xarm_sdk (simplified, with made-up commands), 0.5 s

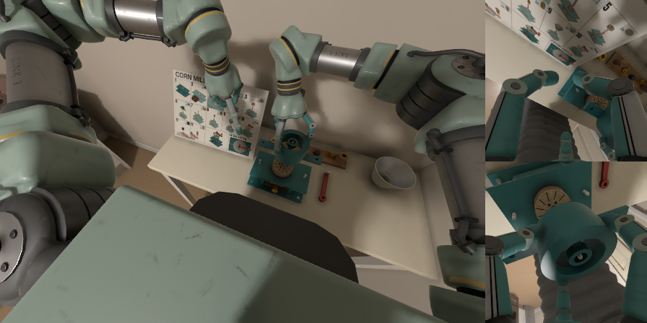R 449 14 238, -24 -28 -93, -62 -69 37, 89, tips 0 -42 146, 53 25 147, -53 24 147. L 471 221 299, 32 0 -95, 88 -38 29, 78, tips 0 19 146, 17 -10 147, -90 -52 134. Base. Camera 92 28 639, 49 20 -85, 37 -93 0
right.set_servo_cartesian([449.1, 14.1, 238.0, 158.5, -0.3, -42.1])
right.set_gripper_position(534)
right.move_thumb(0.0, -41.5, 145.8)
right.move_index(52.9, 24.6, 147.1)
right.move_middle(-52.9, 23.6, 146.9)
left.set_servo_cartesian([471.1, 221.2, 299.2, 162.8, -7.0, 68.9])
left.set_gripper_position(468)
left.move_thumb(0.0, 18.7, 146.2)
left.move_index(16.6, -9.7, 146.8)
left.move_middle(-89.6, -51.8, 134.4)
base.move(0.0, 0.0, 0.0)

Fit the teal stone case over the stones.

right.set_servo_cartesian([448.5, 14.3, 225.7, 158.4, -0.3, -42.1])
right.set_gripper_position(447)
right.move_thumb(0.0, -23.5, 140.8)
right.move_index(1.0, 7.6, 133.1)
right.move_middle(-2.9, 7.6, 133.9)
left.set_servo_cartesian([470.6, 221.4, 299.5, 162.8, -7.1, 68.9])
left.set_gripper_position(470)
left.move_thumb(0.0, 18.5, 145.8)
left.move_index(16.9, -9.6, 146.8)
left.move_middle(-89.9, -52.2, 134.1)
base.move(0.1, 0.0, 0.0)
